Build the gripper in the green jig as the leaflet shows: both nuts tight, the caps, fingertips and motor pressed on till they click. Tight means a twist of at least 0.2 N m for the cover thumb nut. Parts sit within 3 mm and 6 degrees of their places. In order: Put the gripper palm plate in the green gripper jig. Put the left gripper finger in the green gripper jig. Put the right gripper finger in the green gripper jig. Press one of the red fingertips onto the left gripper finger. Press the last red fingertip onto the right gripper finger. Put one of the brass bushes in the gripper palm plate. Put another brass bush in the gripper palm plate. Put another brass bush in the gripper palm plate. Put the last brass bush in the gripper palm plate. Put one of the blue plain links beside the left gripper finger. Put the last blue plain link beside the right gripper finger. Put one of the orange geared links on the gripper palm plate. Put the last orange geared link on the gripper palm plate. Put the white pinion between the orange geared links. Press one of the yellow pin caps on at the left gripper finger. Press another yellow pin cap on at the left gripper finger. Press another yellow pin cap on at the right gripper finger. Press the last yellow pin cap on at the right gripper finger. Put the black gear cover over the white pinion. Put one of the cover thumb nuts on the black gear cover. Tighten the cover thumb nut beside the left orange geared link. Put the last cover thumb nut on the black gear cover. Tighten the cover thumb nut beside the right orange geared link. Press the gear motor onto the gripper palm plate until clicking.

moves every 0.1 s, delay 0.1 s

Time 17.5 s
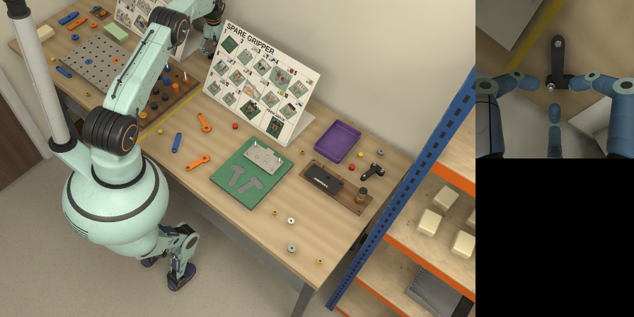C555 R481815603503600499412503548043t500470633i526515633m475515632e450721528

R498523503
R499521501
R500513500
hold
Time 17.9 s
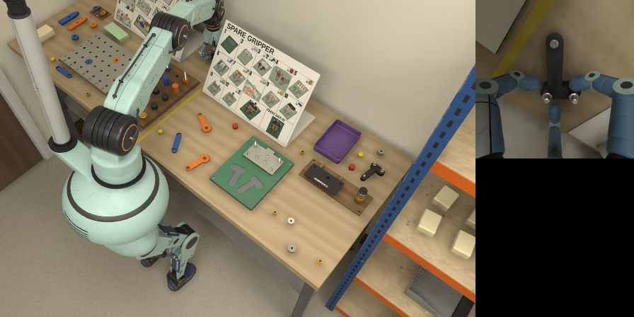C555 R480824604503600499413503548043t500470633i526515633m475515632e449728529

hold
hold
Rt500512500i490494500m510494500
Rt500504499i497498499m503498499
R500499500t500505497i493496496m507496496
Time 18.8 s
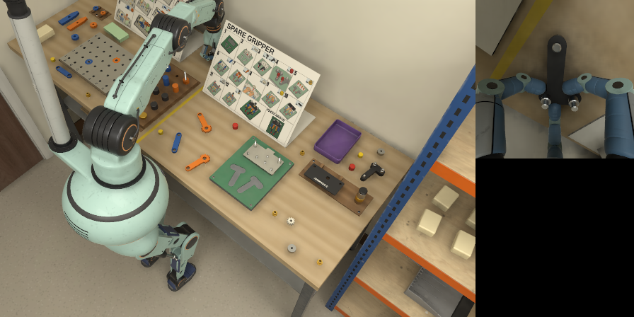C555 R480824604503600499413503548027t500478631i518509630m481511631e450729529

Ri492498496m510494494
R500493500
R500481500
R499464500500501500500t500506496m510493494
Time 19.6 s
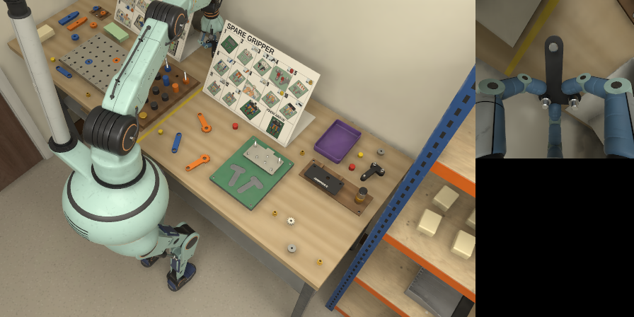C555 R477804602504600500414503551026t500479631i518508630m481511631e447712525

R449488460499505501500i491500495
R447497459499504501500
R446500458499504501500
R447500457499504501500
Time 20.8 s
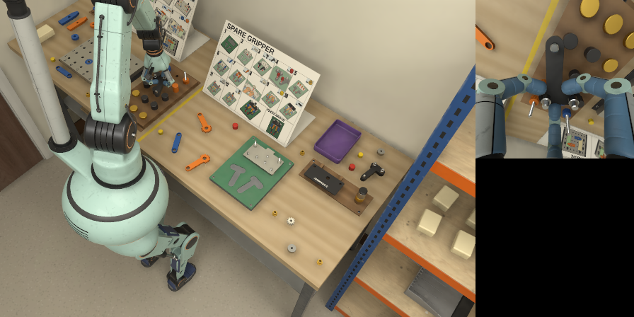C555 R434797540502600500425501567026t500480631i517508631m480511631e428663490

R545500449499505500500
R545499450499505500500i491502495
R546499451499504500500
R546500451499504500500
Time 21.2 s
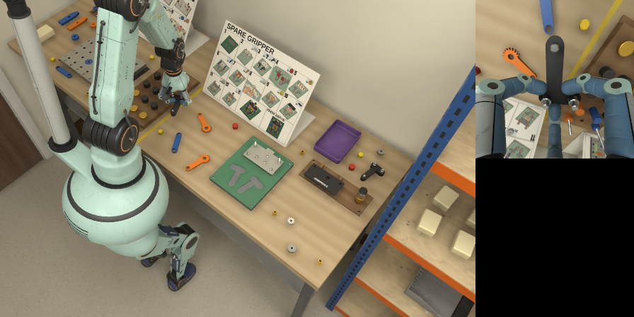C555 R453797517501600500430501571026t500480631i517509631m480511631e435658478

R546500451499504500500
R547499450499504499500
R547499450499505499500
R547500451499505499500i491502496m510491493
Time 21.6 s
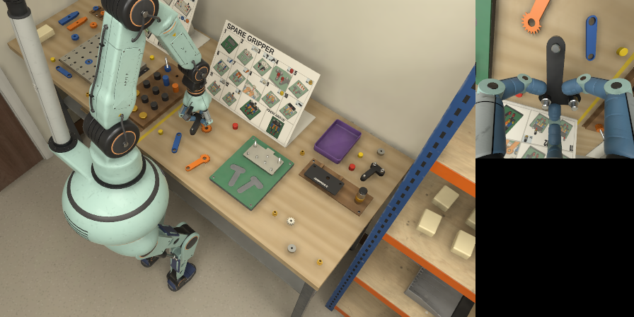C555 R473797496500600500434500575026t500480631i517509630m480511631e442657470

R547500451499504500500
R547503451499504500500
R547508451499504499500
R538521459499504499500
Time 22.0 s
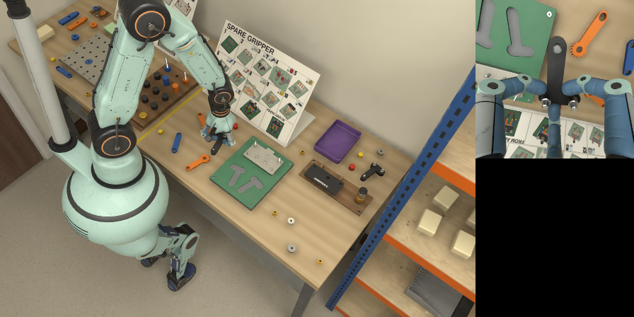C555 R493797474500600501440499580026t500480631i517510630m479511631e452659463

R526539472499504499500
R515546485499504500500i492502497m511492493
R507540494
R502527498
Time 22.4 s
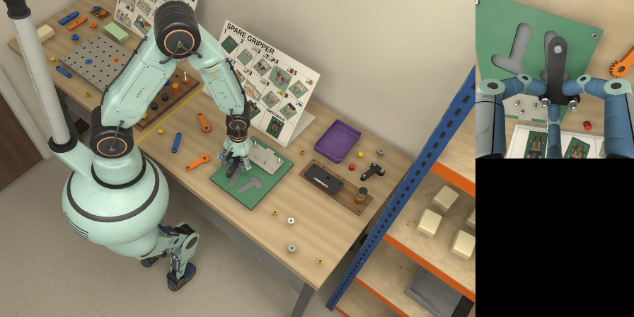C555 R505812461499600500444499583026t500480631i516510630m479511631e470669460

R501513500
hold
R500501500
hold
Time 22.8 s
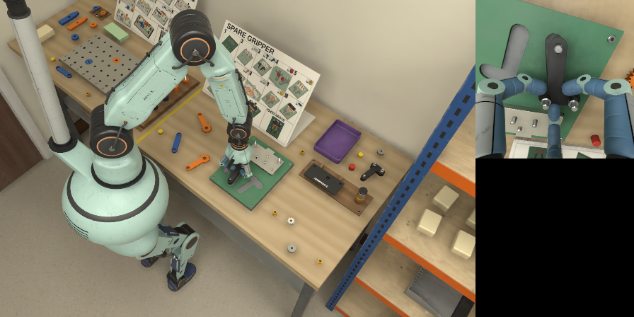C555 R506819461500600500445500583026t500480631i516510631m479511631e476674461

hold
hold
R500501500499498499500
R500503500497494499500t500505497i493502497m512492492
R500504500497494500500
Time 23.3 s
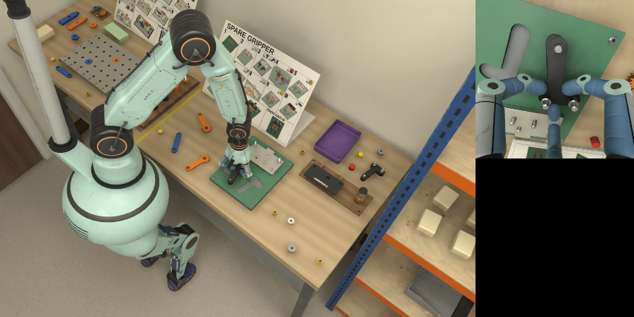C555 R506820461501600499443502582026t500480631i516510631m479511631e476675461

R500505500
R500505500
R500503500
R500501500
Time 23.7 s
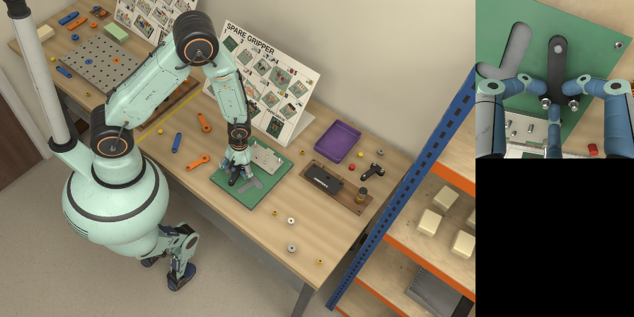C555 R506822461501600497440503580026t500480631i516510631m479511631e478676463

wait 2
R500501500t500503498i496501499m508495495
Rt500501500i499500500m502499499
Rt500498500i501501500m499501500
Rt500496500i503502500m497502500
Rt500495500i504502500m497502500
Rt500497500i503502500
Rt500497501i503502501m500500501
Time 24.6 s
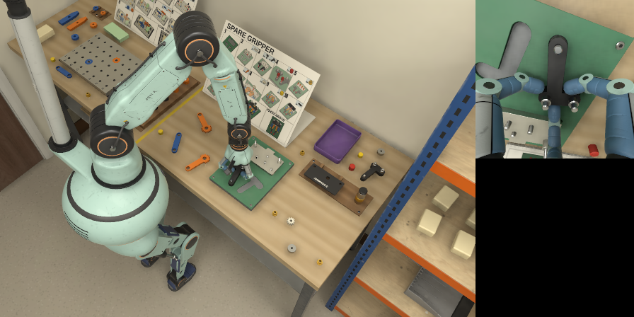C555 R506822461501600497440503580033t500475631i519511631m476513631e478677463

Ri503502501
Rt500498501m501500501
Rt500499501i502501501
Ri502501501m500501500
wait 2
R502486503t500498500i502501500m498501500
R507472508
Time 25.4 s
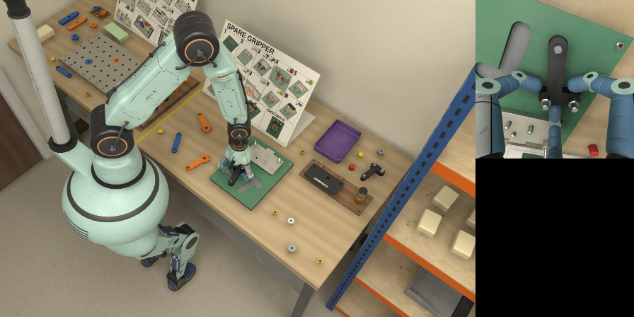C555 R506822461501600497440503580039t500473633i524514632m477514632e478677463

R520468523501505500500
R531473536502509500500
R532480536502508500500
R524487527502505501500
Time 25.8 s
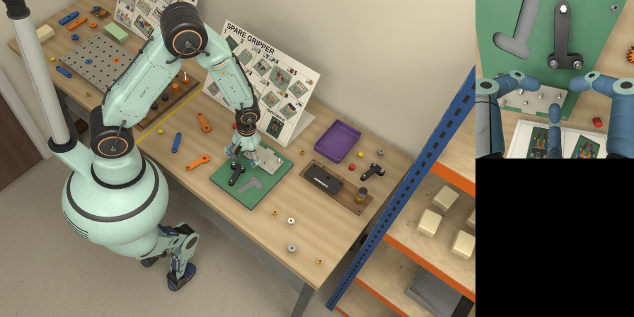C555 R514810470501600498445502584042t500471632i525515632m475515632e471671465

R512494514
R504498504501501500500
hold
hold
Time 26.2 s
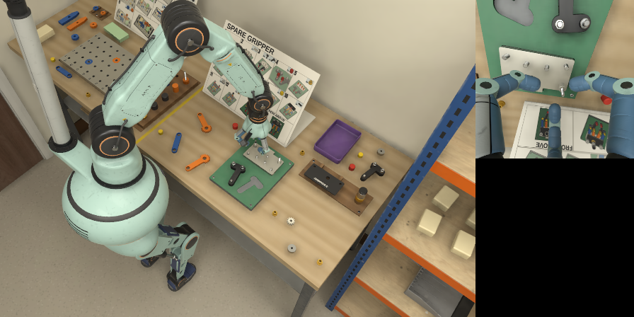C555 R520806477500600500449500586043t500471632i525515632m475515632e471672467

hold
hold
R500500499
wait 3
B500499500
B499496500
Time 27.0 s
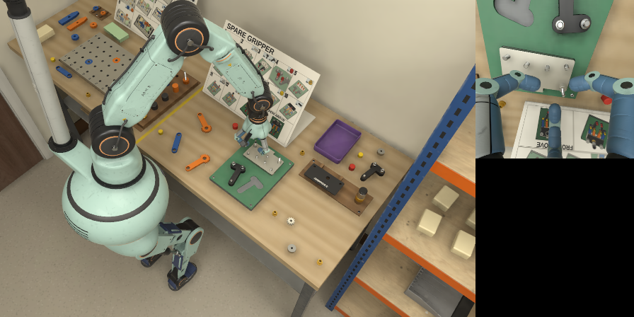C555 R520806477500600500449500586043t500471632i525515632m475515632e471672466

B499493500
B499490500
B499486500
B499482500
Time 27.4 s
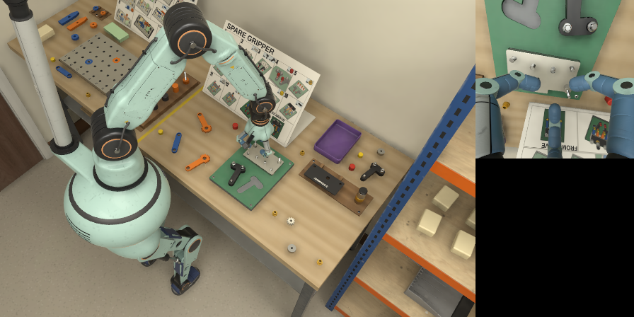C555 R522806475500600500449500586043t500471632i525515632m475515632e473672464

B498479500
B498477500
B498474500
B497471500
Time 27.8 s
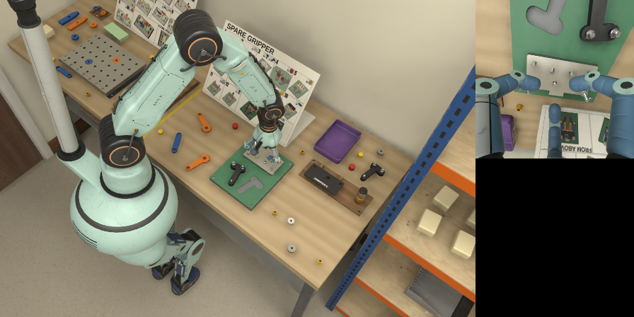C555 R529806468500600500449500586043t500471632i525515632m475515632e479672458

B497469500
B497467500
B497465500
B497463500
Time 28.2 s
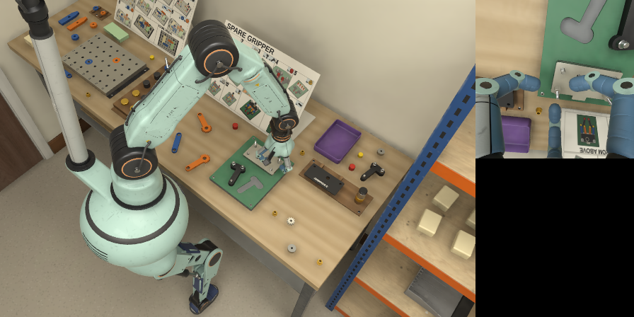C555 R539806458500600500449500586043t500471632i525515632m475515632e489672449

B497463500
B496462500
B496462500
B497462500
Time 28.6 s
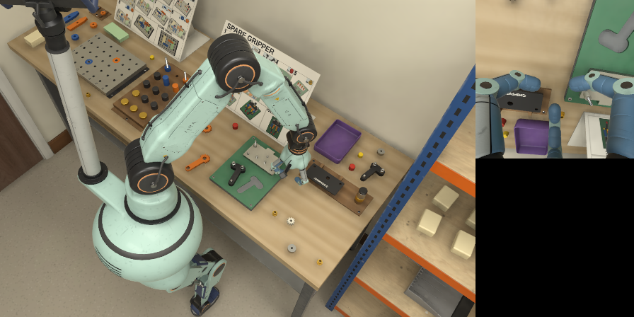C555 R551806447500600500449500586043t500471632i525515632m475515632e501672437

B497462500
B497462500
B496462500
B496464500
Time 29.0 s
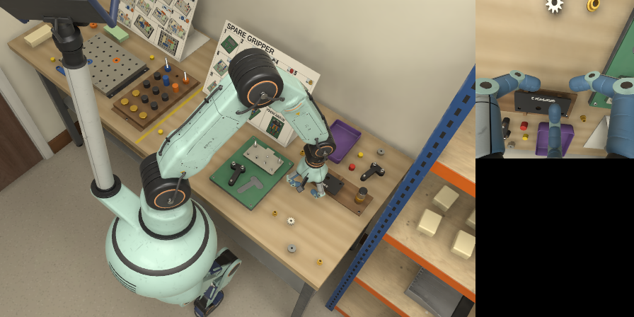C555 R563806435500600500449500586043t500471632i525515632m475515632e513672426

B497466500
B498468500
B498471500
B497473500
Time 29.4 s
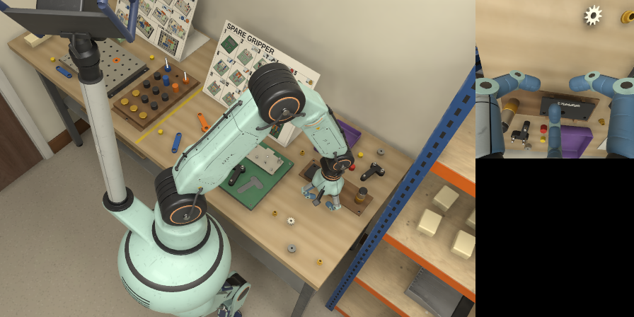C555 R574806425500600500449500586043t500471632i525515632m475515632e524672415

B497475500
B498478500
B499481500
B499485500
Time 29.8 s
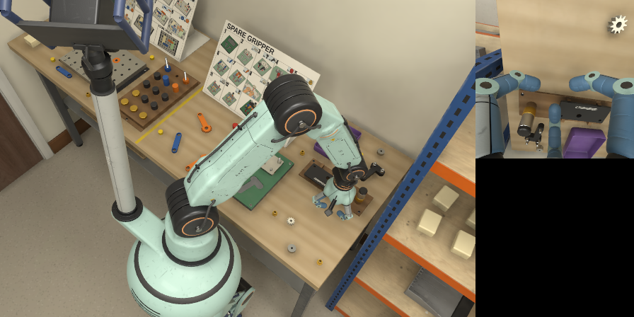C555 R581806417500600500449500586043t500471632i525515632m475515632e532672407

B499488500
R499500500 B499492500
B499495500
hold
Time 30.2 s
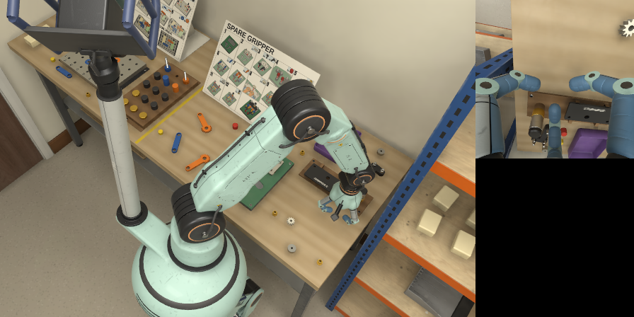C555 R585806414500600500449500586043t500471632i525515632m475515632e536672403

hold
R503490505500502500500
R509482511500504500500
R521485525500505500500
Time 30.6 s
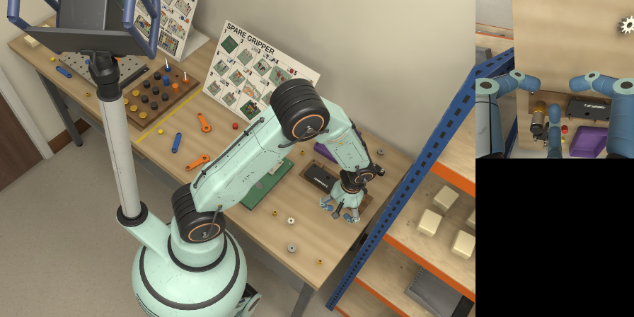C555 R586803415500600500451500587043t500471632i525515632m475515632e535671403

R532493539500507500500
R539498546500508500500
R541500549500509500500
R541501550500509500500
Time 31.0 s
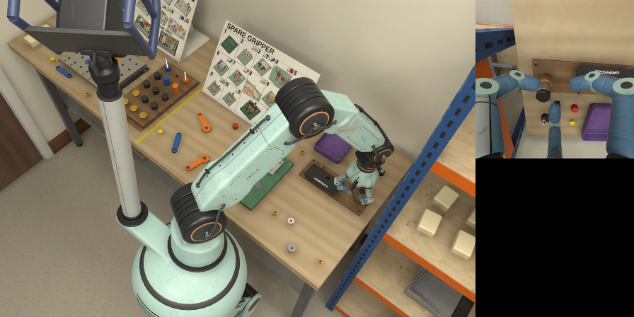C555 R600800432500600500461500592043t500471632i525515632m475515632e539676409

R540501549501508499500
R541502549501509499500
R540505548501509499500
R534518542501508499500
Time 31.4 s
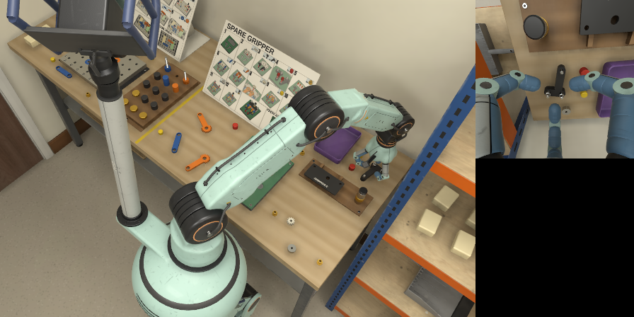C555 R617801454499600499474501597043t500471632i525515632m475515632e548693418

R526531531501507499500
R515534517501505499500
R506528505501503499500
R501516500
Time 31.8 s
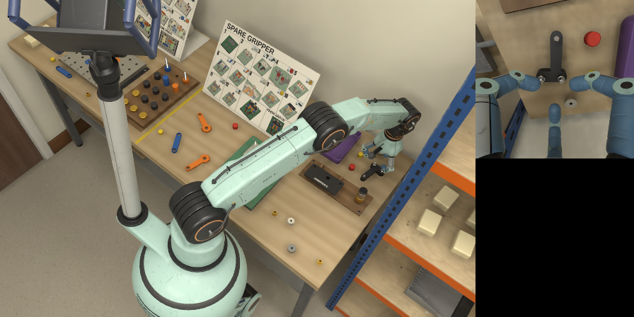C555 R626812465499600499483500599043t500471632i525515632m475515632e556715426

hold
R500500500
hold
R500502500
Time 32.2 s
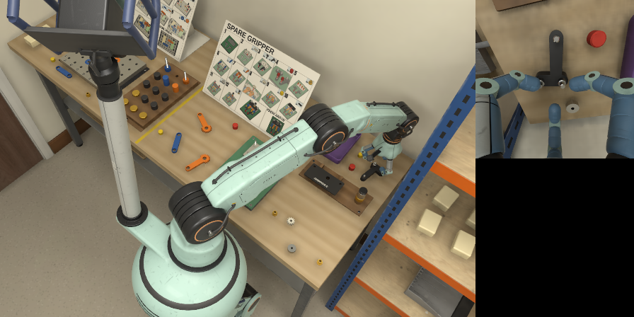C555 R626815465500600500483500599043t500471632i525515632m475515632e557717426

R499509500
R498518501
R498522501
R499521500
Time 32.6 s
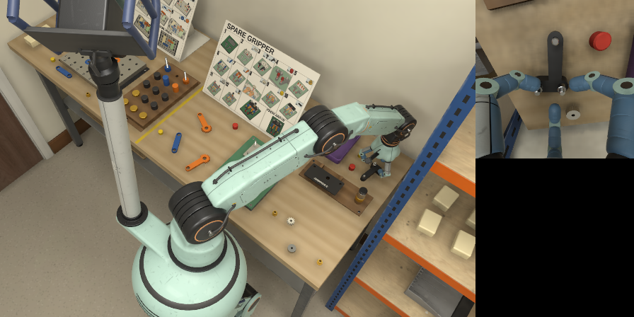C555 R626820465500600500483500599043t500471632i525515632m475515632e557719426

R500512500
R500504500
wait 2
Rt500511500i490494500m510494500
Rt500504499i497498499m503498499
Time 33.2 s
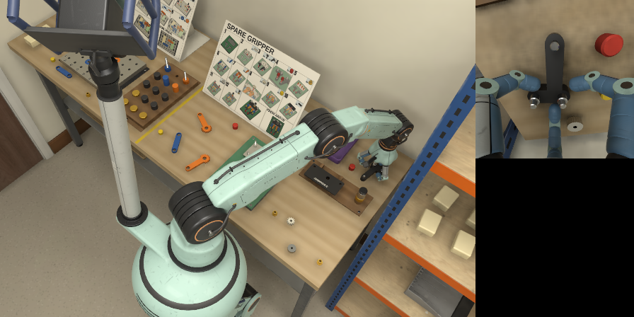C555 R626825465500600500483500599043t500471632i525515632m475515632e558723427

Rt500505497i494496496m506496496
Rt500504496i494496494m507496494
hold
Rt500506498i493497497m508496496
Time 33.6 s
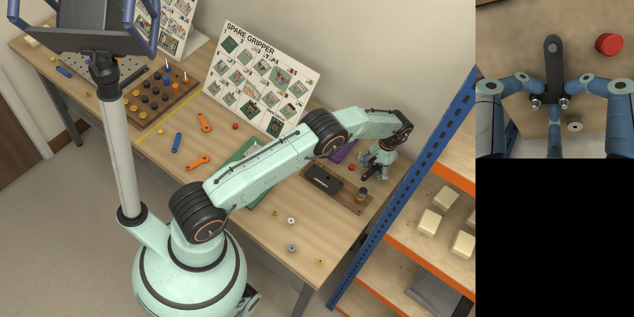C555 R626825465500600500483500599029t500477630i519511630m480511630e558723427

R500493500t500506499i492498498m509495497
R500480500m509495496
R492467499t500505498i492498497
R477458496t500505497i492498496m511495494
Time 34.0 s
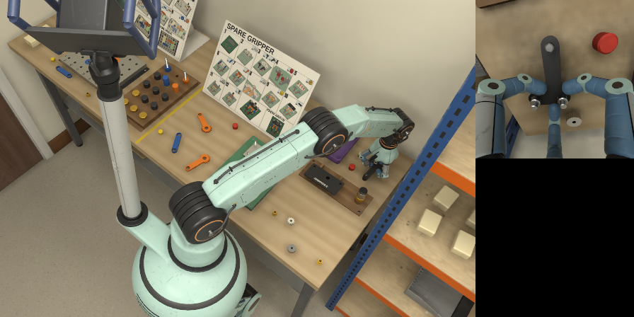C555 R626821465500600500483500599026t500480631i518509630m480511631e557720427

R460462494499501500500i491498495m512494494
R444478492
R435492491500501501500
R433498490500501501500t500506496
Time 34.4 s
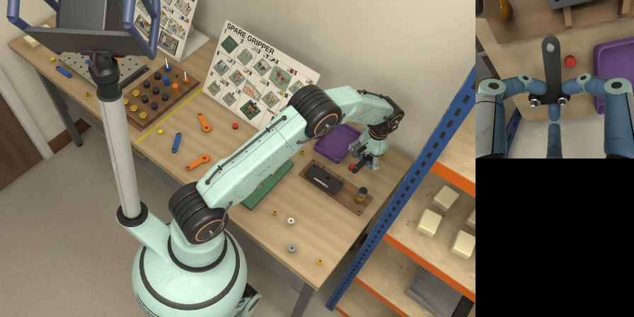C555 R610807463501600500484500599026t500480631i518509630m480511631e547696425

R432500489
R432500490499501501500
R432499490
R433499490
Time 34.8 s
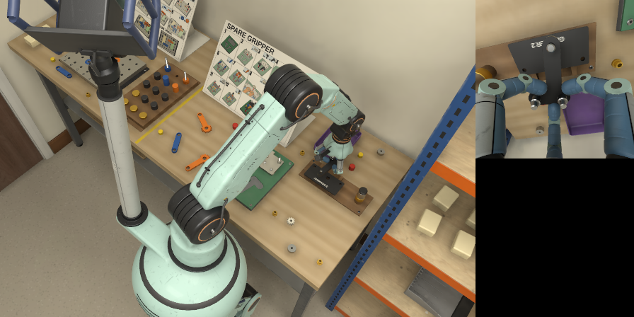C555 R581806459501600500486500599026t500480631i517509630m480511631e532679423

R433500490
R433500490500501501500t500505497i491499495
R432500490
R433500489499501501500
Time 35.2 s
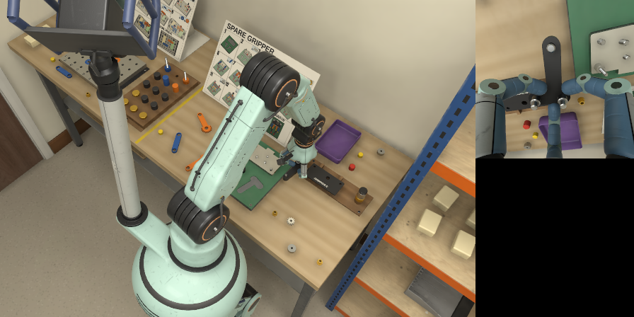C555 R551806455501600500487500599026t500480631i517509630m480511631e519669422

R437506490
R444517492500501501500
R460526494i490500495m512495493
R480529497
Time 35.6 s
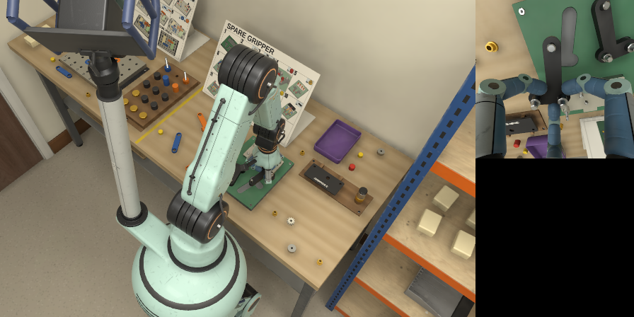C555 R524810450501600500488500599026t500480631i517509630m480511631e508665424

R494523499
R499513500
R500505500
hold
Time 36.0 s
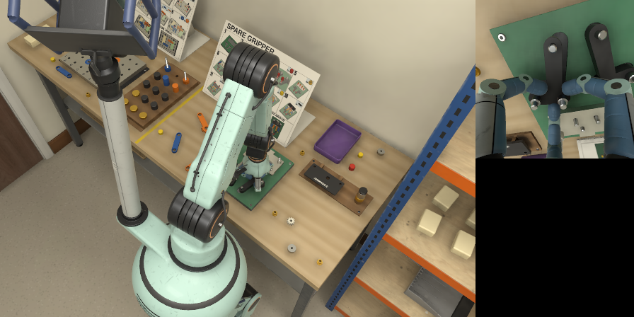C555 R519819450500600500488500599026t500480631i517509630m479511631e511671432

hold
hold
R499501500499501501500
R497502501498503503500
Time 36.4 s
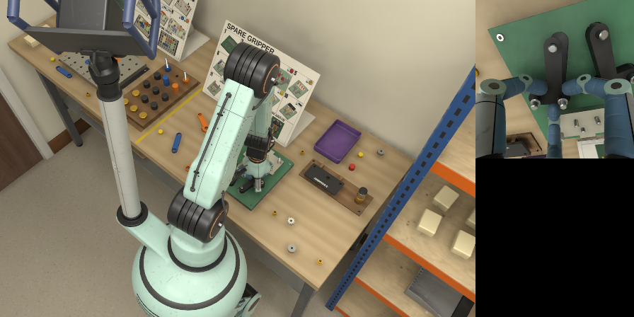C555 R519819450500600500488500599026t500480631i517509630m479511631e511672432

R496502502498504503500
R498503502
R499505501500501501500
R500504500
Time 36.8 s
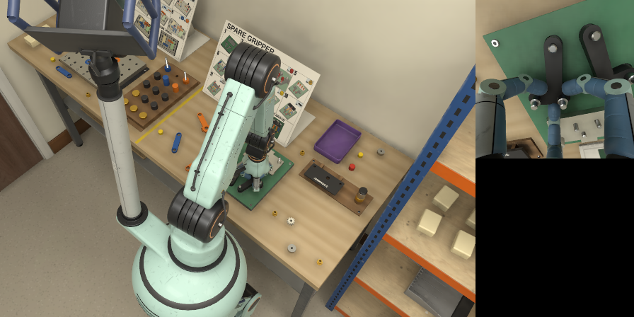C555 R518821450497600498493502600026t500481631i517509630m479511631e512673433

hold
R500501500
hold
Rt500503498i490501495m513495493
R500500500
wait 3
Rt500502499i494500497m509497496
Rt500500499i498500499m502499499
Rt500498500i501501500m499501500
Rt500496500i503502500m497502500
Rt500495501i504503500m497502500
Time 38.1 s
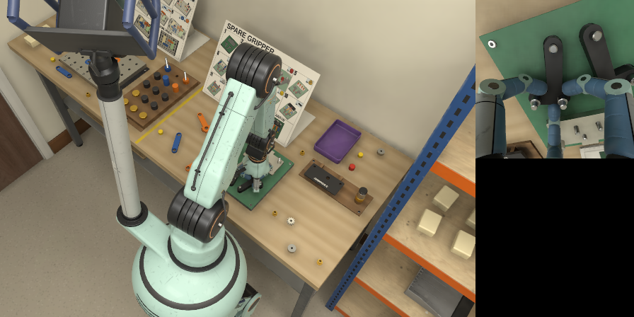C555 R518822450496600498493502600027t500480631i517510630m478512632e512674434

Rt500497500
Rt500497501i503502501m500500501
Rt500497501i503501502
Rm501500501
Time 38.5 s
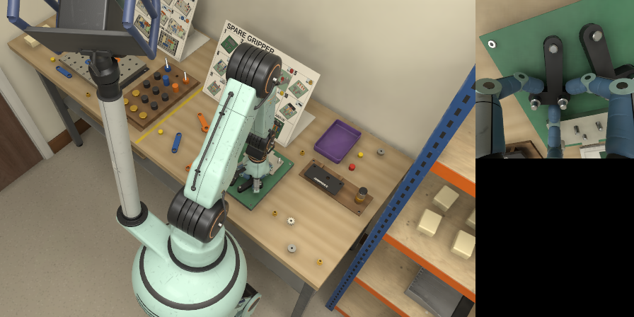C555 R518822450496600498493502600036t500474632i521513631m476513632e512674434

Ri502501501
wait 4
R500500501
hold
hold
R501489500
